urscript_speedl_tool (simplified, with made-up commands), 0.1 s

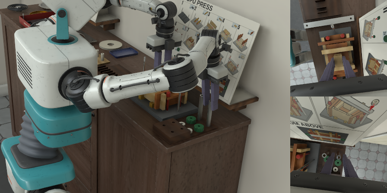R 272 816 1518, 13 99 8, 56 0 -83, 32. L 101 790 1687, 0 100 1, 83 0 55, 29. Base. Camera 913, 2 46 89, 100 -5 0

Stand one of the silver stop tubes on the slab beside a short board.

right: speedl(in_tool([0.000, 0.000, 0.000, 0.00, 0.00, 0.00]), a=5)
right: rq_move(255)
left: speedl(in_tool([-0.001, -0.003, 0.023, 0.00, 0.00, 0.00]), a=5)
left: rq_move(255)
set_base([0.000, 0.000, 0.00])
